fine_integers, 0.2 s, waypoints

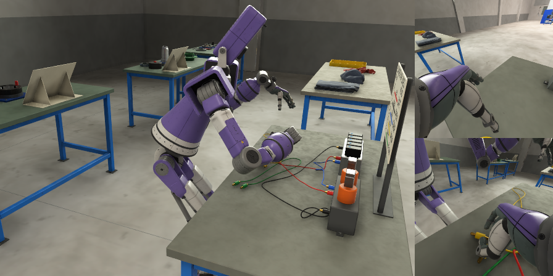R 307 -21 20, -45 -8 -89, -19 98 0, 12, tips 17 28 107, 18 66 108, 7 43 74, -10 40 66. L 438 412 179, 35 -35 -87, -71 -70 0, 96, tips 15 12 123, 21 -106 124, 4 -106 125, -13 -107 122. Base. Camera 250 -1674 739, -12 93 -35, 99 14 3
30730,-2140,1968,2512,-26552,595,1190,1740,2756,10686,1760,6585,10777,663,4307,7359,-987,4023,6557,43819,41238,17913,26372,-10981,7032,9600,1506,1202,12308,2110,-10570,12422,399,-10624,12529,-1253,-10686,12156,0,0,0

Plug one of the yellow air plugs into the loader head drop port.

29832,-2356,-71,2572,-26525,613,1181,1744,2750,10686,1761,6537,10770,662,4355,7333,-992,4077,6502,43872,41218,17881,26353,-10969,7134,9600,1503,1201,12308,2110,-10570,12422,399,-10624,12529,-1254,-10686,12156,-21,-54,1
